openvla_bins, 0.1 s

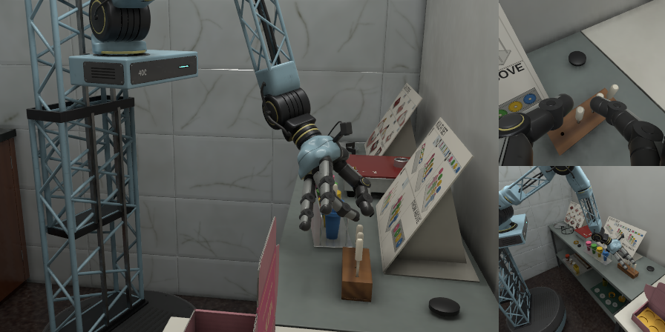R 218 86 1099, 49 78 -39, -74 14 -66, 20, tips 0 -23 176, 30 119 162, 0 21 178, -30 125 157. Camera 527, 0 -96 -27

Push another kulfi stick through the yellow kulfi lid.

128 134 130 128 128 128 34 128 128 128 128 128 128 128 128 128 128 128 128
